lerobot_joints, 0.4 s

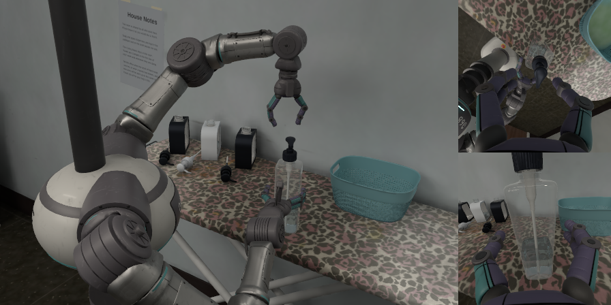R joints 41 10 121 99 28 21 -77, 372 136 851, 48 88 0, 88 -48 0, 70, tips 0 -41 96, 8 39 97, -8 40 97. L joints 137 26 56 65 -49 -100 -159, 380 181 1003, -1 0 -100, 99 -15 -1, 41, tips 0 27 96, 8 -26 97, -8 -25 97. Torso joints 185. Camera 87 -763 1385, 16 89 -42, 98 -18 -1
{"right_j1.pos": 40.6, "right_j2.pos": 9.7, "right_j3.pos": 121.5, "right_j4.pos": 99.2, "right_j5.pos": 28.1, "right_j6.pos": 20.9, "right_j7.pos": -77.4, "right_grip.pos": 84, "right_thumb_x.pos": 0.0, "right_thumb_y.pos": -41.5, "right_thumb_z.pos": 96.1, "right_index_x.pos": 7.6, "right_index_y.pos": 39.5, "right_index_z.pos": 96.7, "right_middle_x.pos": -7.6, "right_middle_y.pos": 40.0, "right_middle_z.pos": 96.9, "left_j1.pos": 136.6, "left_j2.pos": 26.3, "left_j3.pos": 56.4, "left_j4.pos": 64.9, "left_j5.pos": -49.3, "left_j6.pos": -100.2, "left_j7.pos": -158.9, "left_grip.pos": 50, "left_thumb_x.pos": 0.0, "left_thumb_y.pos": 26.9, "left_thumb_z.pos": 95.6, "left_index_x.pos": 7.6, "left_index_y.pos": -25.8, "left_index_z.pos": 96.9, "left_middle_x.pos": -7.6, "left_middle_y.pos": -25.4, "left_middle_z.pos": 96.7, "t1.pos": 185.1}

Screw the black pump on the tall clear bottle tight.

{"right_j1.pos": 35.4, "right_j2.pos": 24.1, "right_j3.pos": 126.8, "right_j4.pos": 120.7, "right_j5.pos": 30.1, "right_j6.pos": 27.9, "right_j7.pos": -74.2, "right_grip.pos": 100, "right_thumb_x.pos": 0.0, "right_thumb_y.pos": -50.5, "right_thumb_z.pos": 96.1, "right_index_x.pos": 7.6, "right_index_y.pos": 49.5, "right_index_z.pos": 96.7, "right_middle_x.pos": -7.6, "right_middle_y.pos": 49.0, "right_middle_z.pos": 97.0, "left_j1.pos": 143.4, "left_j2.pos": 31.2, "left_j3.pos": 55.9, "left_j4.pos": 67.0, "left_j5.pos": -48.8, "left_j6.pos": -106.5, "left_j7.pos": -160.6, "left_grip.pos": 74, "left_thumb_x.pos": 0.0, "left_thumb_y.pos": 36.9, "left_thumb_z.pos": 95.6, "left_index_x.pos": 7.6, "left_index_y.pos": -35.8, "left_index_z.pos": 96.9, "left_middle_x.pos": -7.6, "left_middle_y.pos": -36.4, "left_middle_z.pos": 96.7, "t1.pos": 185.1}
